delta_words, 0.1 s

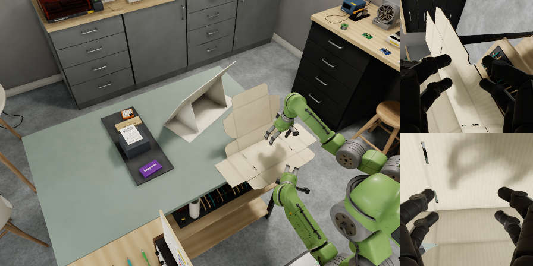R 393 1141 995, -11 99 9, -85 -4 -53, 84, tips 19 -50 147, 18 50 147, -18 50 147, -18 -50 147. L 420 1170 783, 34 57 75, -21 82 -53, 40, tips 19 28 147, 18 -28 147, -18 -28 147, -18 28 147. Base. Camera 2075, 1 75 67, 100 -1 0

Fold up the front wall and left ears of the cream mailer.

R left 9 down 49 away 8 tipaway 2 tipright 2 open 1t500499500i500500500m500501500r500500500 L left 1 down 22 tipaway 1 cw 1 open 1t500500500i500500500m500500500r500500500
